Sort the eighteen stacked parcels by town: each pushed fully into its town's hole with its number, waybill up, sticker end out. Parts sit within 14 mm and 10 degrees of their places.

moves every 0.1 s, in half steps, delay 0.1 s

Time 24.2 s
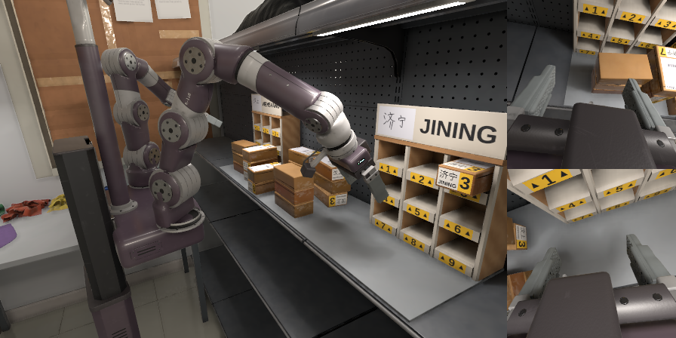C518 R562568416552581526536507407091e472493427 L451551584575556534541500409094e385486509

B507552529
B506543525
B505532518
B504520511
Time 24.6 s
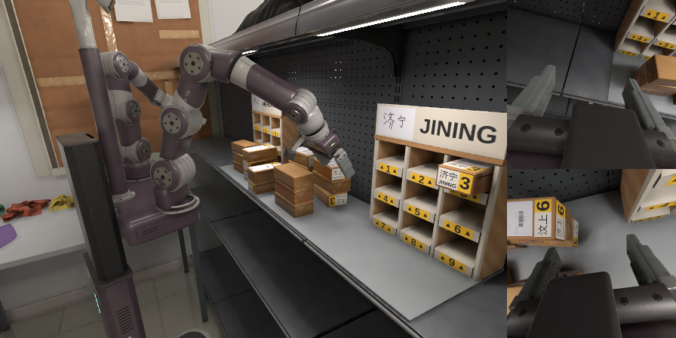C518 R555568450550581530543507410091e466493449 L430552607573556540548499413094e373486525

hold
hold
hold
hold
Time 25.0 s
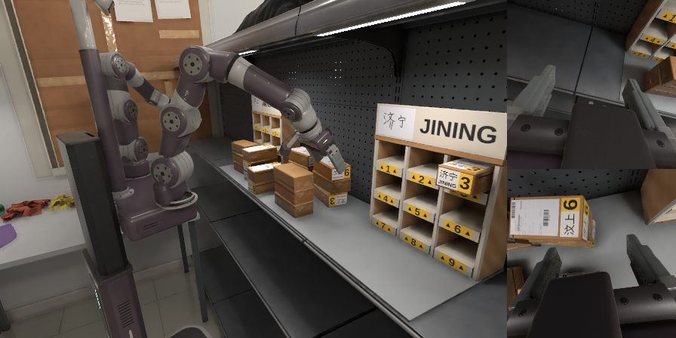C518 R555569453549581531545507411091e465493451 L429551609572556541549500413094e372486527

hold
hold
hold
hold
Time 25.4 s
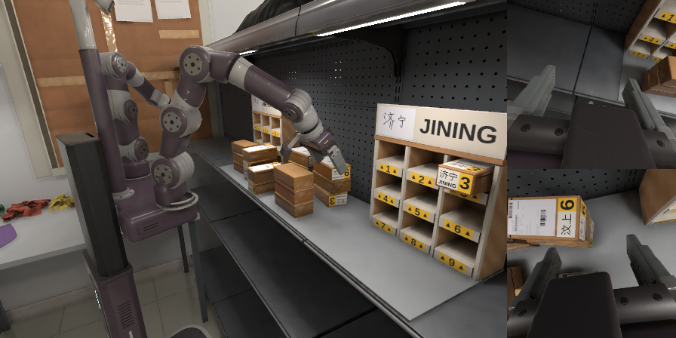C518 R554568454549581531545507411091e465493451 L428551610572556541550500413094e372486527

hold
hold
R503494518500488498500
R509490539499474496500
